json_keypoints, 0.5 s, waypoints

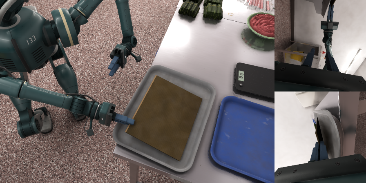R 583 309 50, 62 76 -18, -14 -12 -98, 3. L 293 339 25, 68 -73 2, -2 1 100, 35. Camera 943 154 833, -51 25 -83, 42 91 2
{"right": {"points": [508.4, 217.6, 72.1, 584.4, 310.6, 61.4, 581.1, 307.9, 38.9]}, "left": {"points": [211.4, 427.3, 22.6, 292.5, 339.4, 52.2, 293.5, 339.1, -3.0]}}

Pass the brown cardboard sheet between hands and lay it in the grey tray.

{"right": {"points": [508.2, 217.7, 71.3, 585.2, 311.5, 67.7, 579.8, 307.2, 31.4]}, "left": {"points": [212.0, 428.3, 23.1, 292.8, 340.2, 52.6, 293.9, 340.0, -2.5]}}
